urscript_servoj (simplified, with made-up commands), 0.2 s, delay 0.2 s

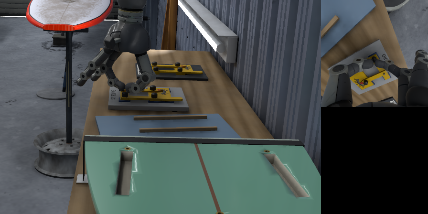R joints -43 52 6 99 -12 35 -110, 427 416 43, -5 3 -100, -87 50 5, 2, tips 0 -15 157, 30 115 166, 0 10 159, -30 115 165. Torso joints 871. Camera 466 -882 414, 4 95 -30, 100 -3 5
servoj([-0.7424, 0.9121, 0.0992, 1.7213, -0.2042, 0.6051, -1.9279])
rq_move(252)
set_thumb([0.000, -0.015, 0.157])
set_index([0.030, 0.115, 0.166])
set_middle([0.000, 0.010, 0.159])
set_ring([-0.030, 0.115, 0.165])
set_torso([0.871])

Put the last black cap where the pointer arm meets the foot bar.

servoj([-0.6459, 0.8428, 0.1020, 1.8346, -0.1947, 0.5631, -2.0309])
rq_move(223)
set_thumb([0.000, -0.022, 0.158])
set_index([0.030, 0.125, 0.157])
set_middle([0.000, 0.020, 0.160])
set_ring([-0.030, 0.125, 0.157])
set_torso([0.872])
